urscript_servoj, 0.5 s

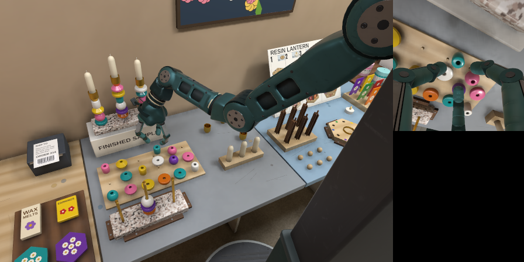R joints -46 29 66 35 -77 116, 376 397 88, 0 -1 -100, 30 -95 1, 42, tips 0 -29 152, 25 15 152, -26 15 152. Torso joints 778. Base. Camera -283 315 730, 73 -7 -68, -7 -100 3
servoj([-0.8101, 0.5049, 1.1581, 0.6089, -1.3408, 2.0327])
rq_move(182)
set_thumb([0.000, -0.029, 0.152])
set_index([0.025, 0.015, 0.152])
set_middle([-0.026, 0.015, 0.152])
set_torso([0.778])
set_base([0.000, 0.000, 0.0000])

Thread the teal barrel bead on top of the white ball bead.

servoj([-0.8076, 0.5091, 1.0624, 0.6288, -1.2593, 1.9694])
set_index([0.024, 0.014, 0.152])
set_middle([-0.026, 0.014, 0.152])
set_base([0.000, 0.000, 0.0001])
